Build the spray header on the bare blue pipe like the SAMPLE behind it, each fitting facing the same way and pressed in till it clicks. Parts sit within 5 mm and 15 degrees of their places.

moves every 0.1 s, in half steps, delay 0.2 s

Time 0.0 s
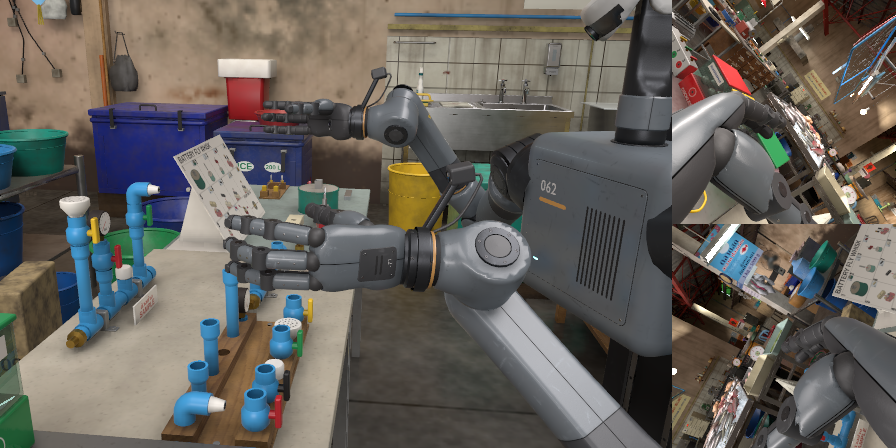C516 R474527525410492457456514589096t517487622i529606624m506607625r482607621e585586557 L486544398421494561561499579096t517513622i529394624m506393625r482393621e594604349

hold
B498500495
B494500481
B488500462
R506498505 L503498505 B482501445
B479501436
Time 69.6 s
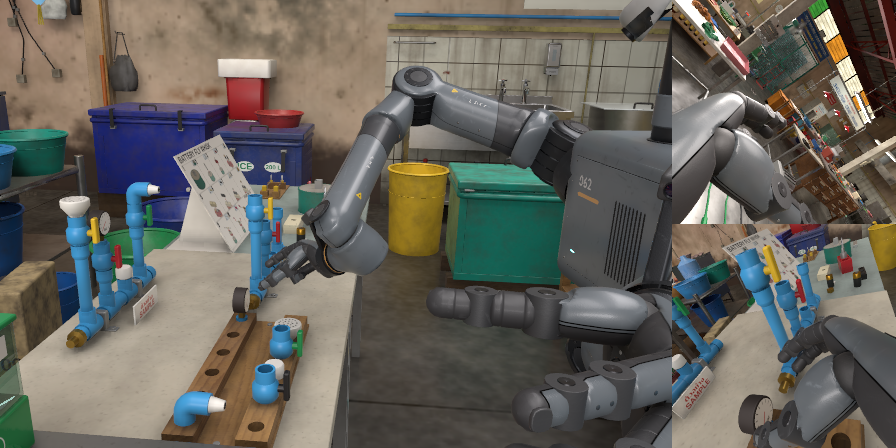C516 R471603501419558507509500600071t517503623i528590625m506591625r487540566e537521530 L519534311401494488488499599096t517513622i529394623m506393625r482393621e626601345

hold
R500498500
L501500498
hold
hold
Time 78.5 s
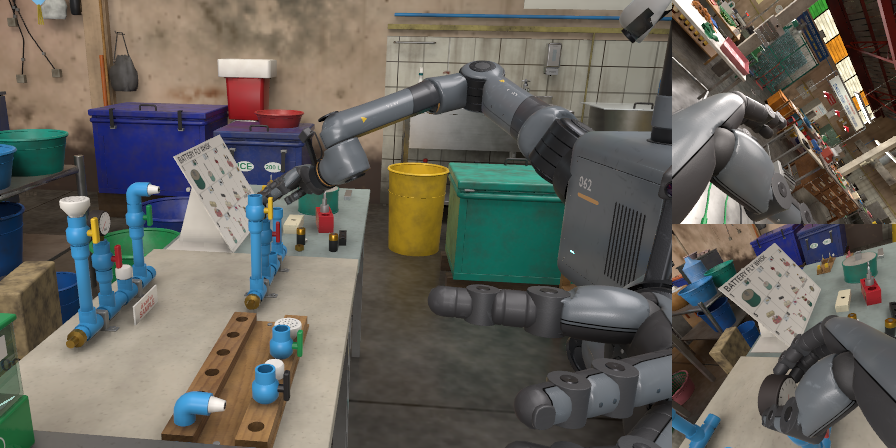C516 R464576554417556497501506600035t516520624i526569625m506574625r486543556e576516565 L519534311401494488488499599096t517513622i529394623m506393625r482393621e625601345

Rt500499500i500501500m500501500
R502494501500500500500t500499500i500502500
R500496500t501499500i500502500m500502500
Rt501499500i500503500m500502500
R500504497t501495499i501506500m500505500r500499502 L501500498
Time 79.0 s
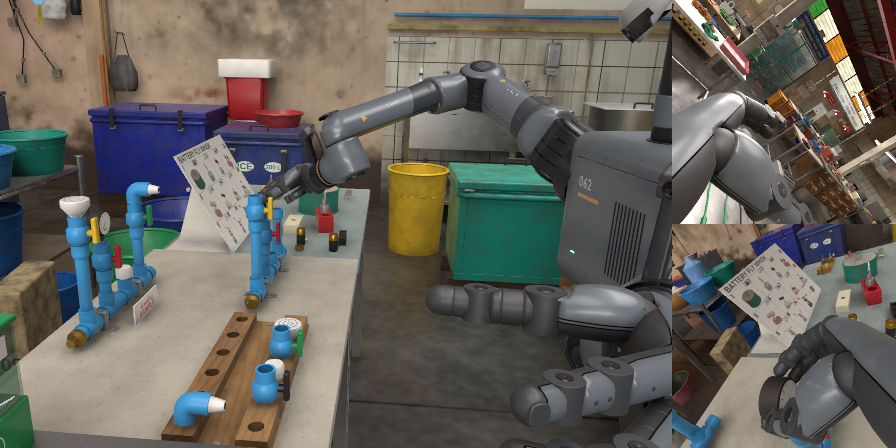C516 R464575554417556497501507600039t516518624i526571625m506575625r486543556e577515565 L519534311401493488488499599096t517513622i529394623m506393625r482393621e625601345

Rt500492499i501510500m500510499r500499505
Rt500488500i501514500m500514500r500499505
R500500500t500489500i501514500m500514499r500499505
Rm500508500r500499505
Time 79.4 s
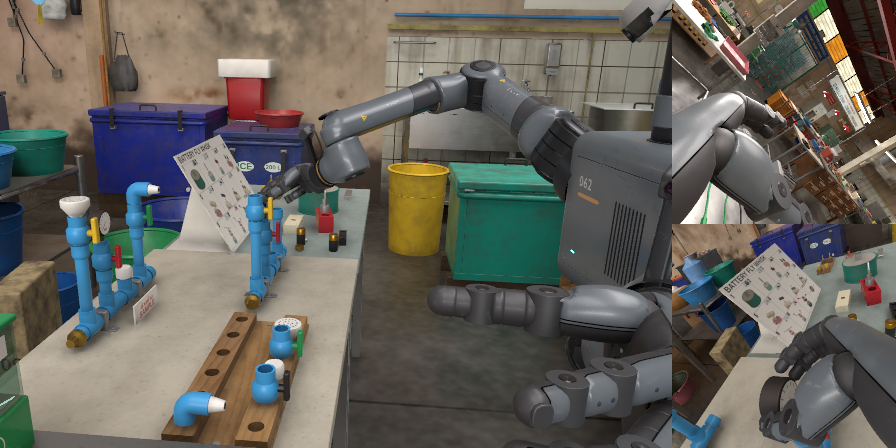C516 R464575554417556497501506600053t517512623i526579625m506583625r487542559e576515565 L519534311401493488489499599096t517513622i529394623m506393625r482393621e625601345

Rt500497500m500501500r500499504
Ri500501500m500498500r500499503
hold
Rr500500501
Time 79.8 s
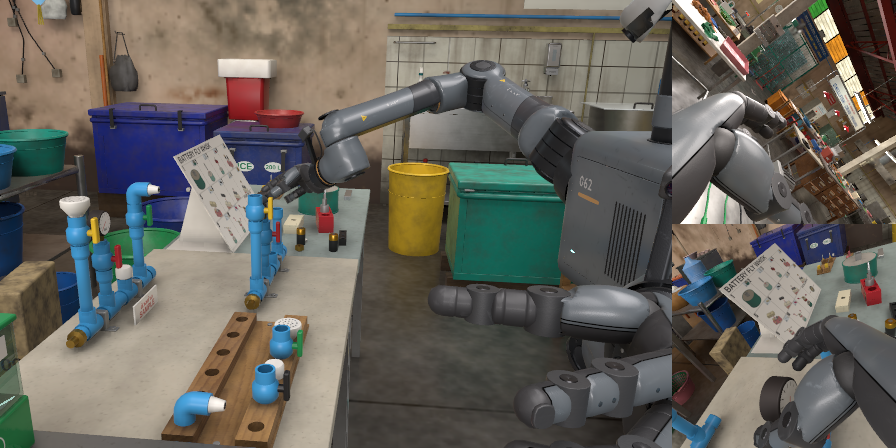C516 R464575554417556497501506600072t517503623i528590625m506592625r487541565e576515565 L519534311401493488488499599096t517513622i529394623m506393625r482393621e625601345

Rr500500501
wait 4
R504498501
R518488500
R537478495
R551484478500496500500
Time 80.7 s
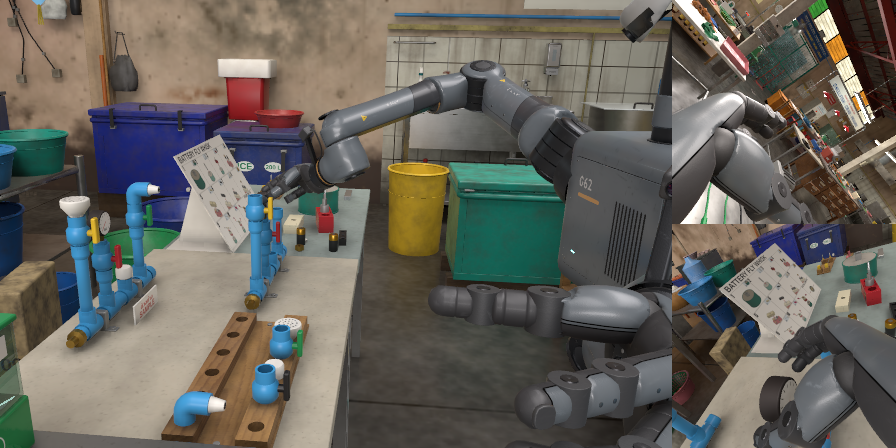C516 R465575554417556498501506600071t517503623i528590625m506591624r487540567e578516566 L519534311401493488488499599096t517513622i529394623m506393625r482393621e625601345

R554498460501494498500 L502500501
R541522435501492498500
R527540417503490500500
R524550412503490497500e448480478
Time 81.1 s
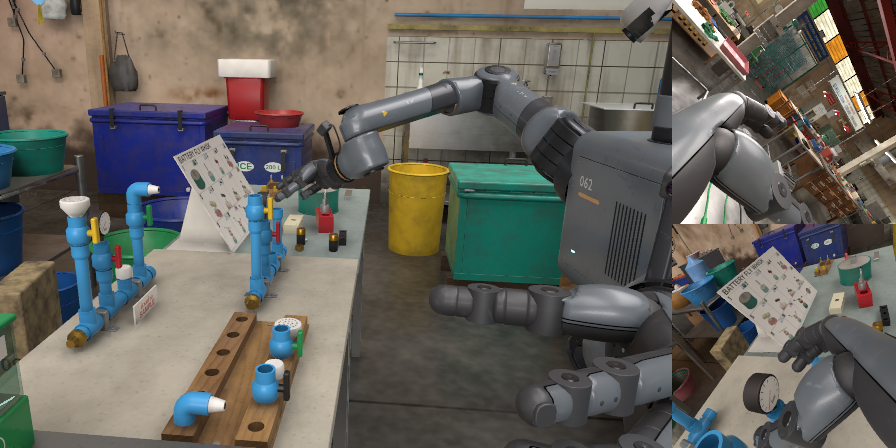C516 R476573548417556495498506600071t517503623i528590625m506591624r487540567e585518569 L519534311401493488489499599096t517513622i529394623m506393625r482393621e625601346

R524550412503490497500
R526550413503490497500
R526552413503490497500
R524550412503490497500
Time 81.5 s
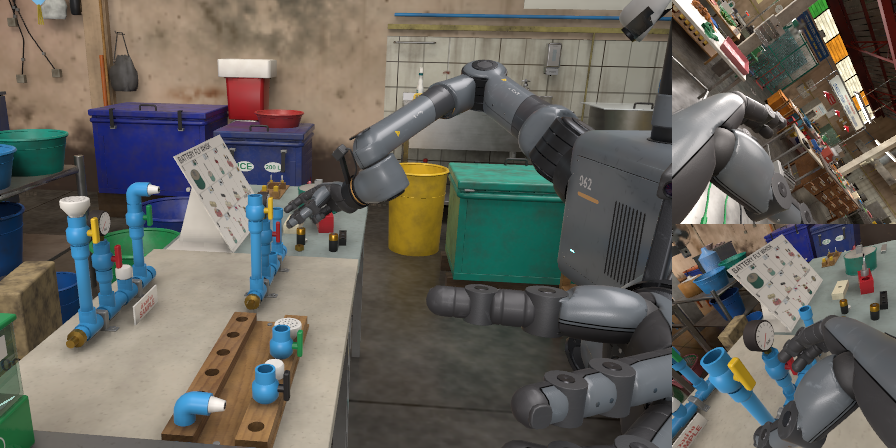C516 R481584529419558490491504600071t517503623i528590625m506591624r487540567e572514563 L519534311401493488488499599096t517513622i529394623m506393625r482393621e625601346

R524550412503490497500e420496446
R524550412503488497500e419502437
R526550413503488497500e424514435
R526548416503490497500e428522431
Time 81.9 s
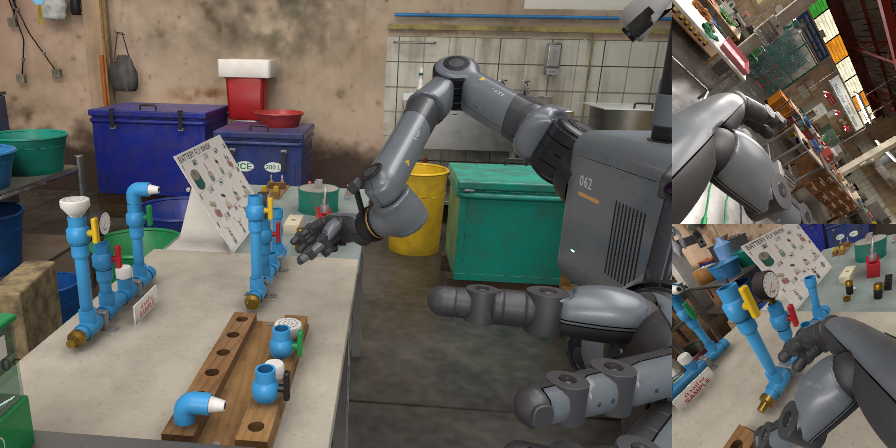C516 R487595509421559486484502599071t517503623i528590625m506591624r487540567e554514551 L519534311401494488488499599096t517513622i529394623m506393625r482393621e625601346

R523546422503490497500
R517538435501492498500
R514528454501494498500
R507514477
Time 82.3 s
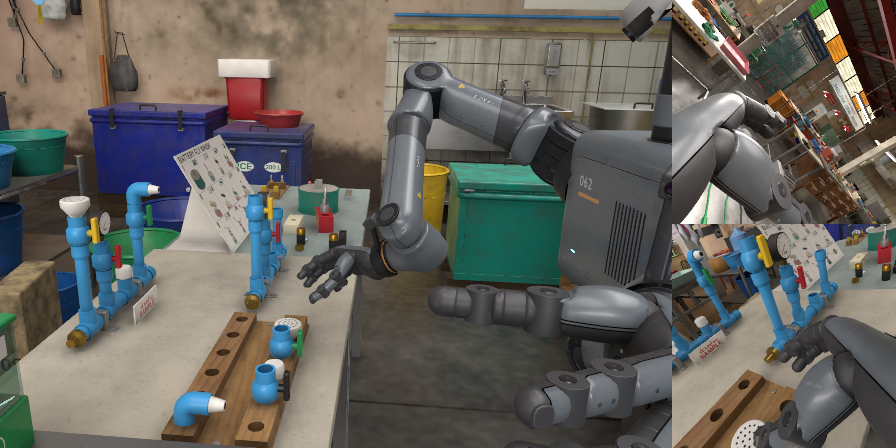C516 R492605492423561481476500597071t517503623i528590625m506591624r487540567e540519537 L519534311401494488488499599096t517513622i529394623m506393625r482393621e625601346

hold
hold
hold
R501500498
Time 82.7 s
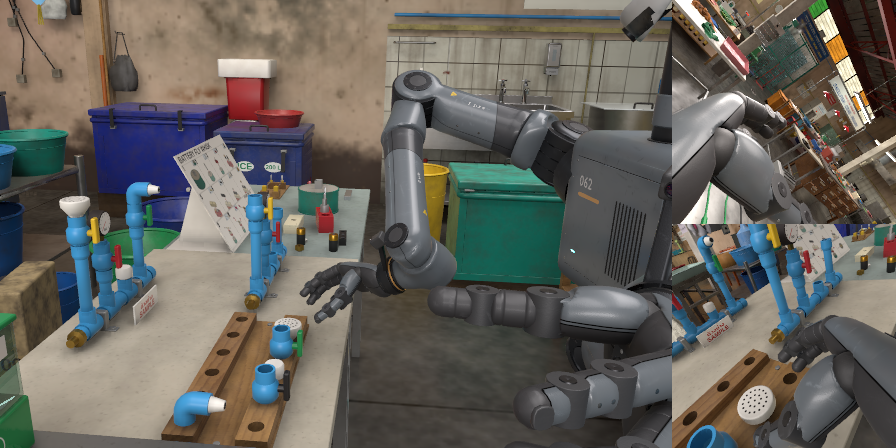C516 R494608487424562480474500597071t517503623i528590625m506591624r487540567e538521534 L519534311401493488488499599096t517513622i529394623m506393625r482393621e625601346

hold
R491506498t500506500i500495500m500495500
R477518496
R466526494499498502500t500506500i500495500m500495500
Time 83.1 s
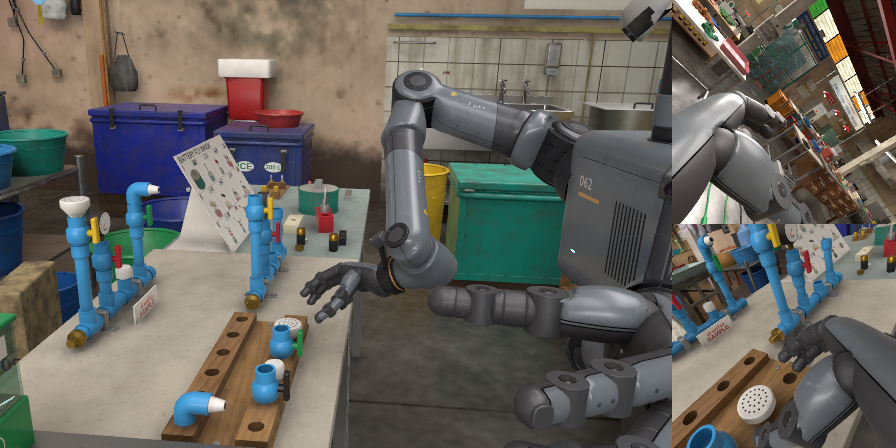C516 R494608487424562480474500597071t517503623i528590625m506591624r487540567e538521534 L519534311401493488488499599096t517513622i529394623m506393625r482393621e625601346

R464528492t500505500i500495500m500495500
R467526492t500505500i500495500m500495500
R471522493t500504500i500495500m500495500
R481516494t500504500i500495500m500495500
